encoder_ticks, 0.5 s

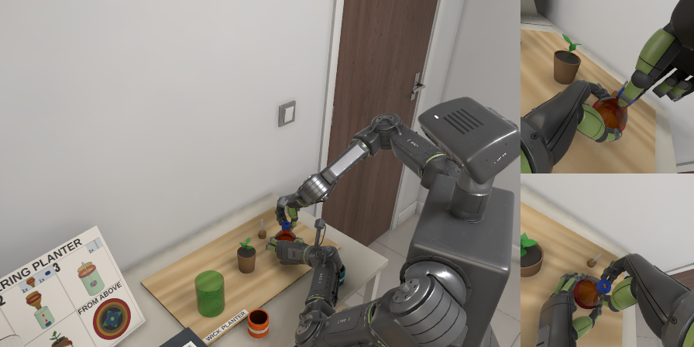R joints 95 46 -115 113 -133 77 -72, 502 -231 110, 1 0 -100, 87 -49 1, 24, tips 14 26 124, 25 65 125, 6 64 125, -9 40 62, -21 40 56. L joints 39 -7 -81 73 -29 -59 153, 498 -222 46, 45 -77 -46, -86 -51 2, 69, tips 17 -6 124, 24 -87 126, 6 -94 125, -10 -43 55, -22 -42 51. Torso joints 460. Base. Camera 58 806 982, 40 -76 -52, -88 -47 1
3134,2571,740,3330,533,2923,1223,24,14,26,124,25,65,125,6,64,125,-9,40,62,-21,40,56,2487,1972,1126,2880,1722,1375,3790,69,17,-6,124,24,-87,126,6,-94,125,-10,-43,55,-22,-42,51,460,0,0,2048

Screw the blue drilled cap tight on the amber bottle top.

3098,2374,789,3080,824,3218,1696,9,17,43,119,23,56,123,6,58,122,-10,41,58,-21,40,53,2484,1970,1127,2875,1717,1377,3791,55,15,-17,124,24,-84,126,6,-86,125,-10,-44,55,-21,-41,51,461,0,0,2048
